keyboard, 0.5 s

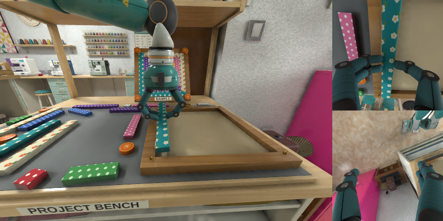R 458 -139 -34, 0 100 0, -95 0 30, 126, tips 0 -75 146, 12 74 147, -12 74 147. L -13 143 295, 0 100 5, 100 0 4, 21, tips 0 21 130, 12 -18 131, -12 -18 131. Base. Head 18 22. Camera 195, 0 37 93, 100 0 0

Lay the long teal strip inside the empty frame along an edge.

L> f8 s5 x15
